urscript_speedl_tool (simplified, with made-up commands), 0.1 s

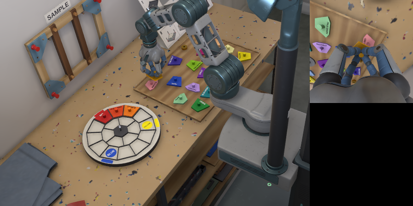R -169 1297 1438, 0 100 0, -44 0 90, 9, tips 0 -14 156, 14 0 156, 0 14 155, -14 0 156. Base. Camera 1388, -9 72 69, 99 13 0

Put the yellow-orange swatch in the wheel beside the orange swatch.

speedl(in_tool([0.145, -0.218, 0.002, 0.04, 0.00, 1.58]), a=5)
rq_move(255)
set_thumb([0.000, 0.000, 0.000])
set_index([0.000, 0.000, 0.000])
set_middle([0.000, 0.000, 0.000])
set_ring([0.000, 0.000, 0.000])
set_base([0.000, 0.000, 0.00])
